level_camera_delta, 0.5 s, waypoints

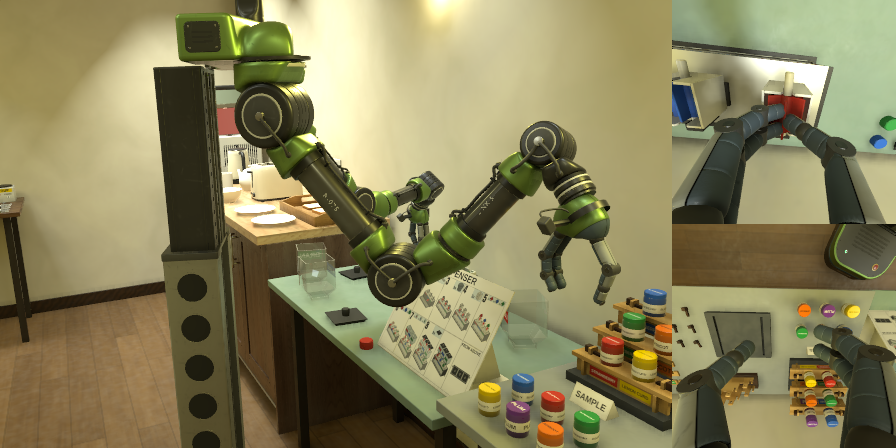R 379 333 952, 0 100 1, -51 -1 86, 65, tips 0 -41 145, 12 40 146, -12 40 146. L 264 552 2065, 0 100 -1, -42 0 91, 0, tips 0 7 145, 12 -7 146, -12 -7 146. Base. Camera 1494, -1 22 98, 100 4 0

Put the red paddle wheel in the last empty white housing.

R500500500500500500501t500500500i500500500m500500500 L500512500t500496498i500505498m500504498 B500500500
